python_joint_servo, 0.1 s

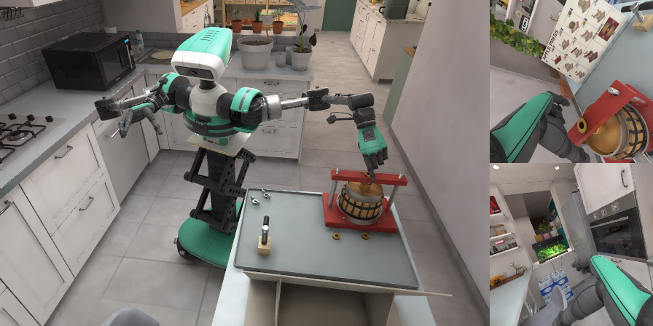R joints 90 38 -62 136 -156 88 -53, 468 16 315, 59 68 -44, 81 -49 32, 96, tips 15 -12 123, 21 106 124, 4 106 125, -13 107 122, -28 104 102. L joints 87 130 -60 93 90 -71 -22, 198 741 229, -12 34 -93, -94 -33 0, 68, tips 15 9 124, 16 -104 124, 6 -44 74, -10 -41 65, -21 -39 60. Torso joints 253. Base. Camera 1086 733 826, -71 -37 -59, -46 89 0
right.servo_j([1.567, 0.660, -1.080, 2.370, -2.719, 1.535, -0.917])
right.gripper.move(0.096)
right.move_thumb(0.015, -0.012, 0.123)
right.move_index(0.021, 0.106, 0.124)
right.move_middle(0.004, 0.106, 0.125)
right.move_ring(-0.013, 0.107, 0.122)
right.move_little(-0.028, 0.104, 0.102)
left.servo_j([1.516, 2.264, -1.051, 1.629, 1.566, -1.232, -0.376])
left.gripper.move(0.068)
left.move_thumb(0.015, 0.009, 0.124)
left.move_index(0.016, -0.104, 0.124)
left.move_middle(0.006, -0.044, 0.074)
left.move_ring(-0.010, -0.041, 0.065)
left.move_little(-0.021, -0.039, 0.060)
torso.move(0.253)
base.move(0.000, 0.000, 0.000)

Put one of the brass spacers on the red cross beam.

left.gripper.move(0.071)
left.move_thumb(0.015, 0.012, 0.123)
left.move_index(0.016, -0.105, 0.124)
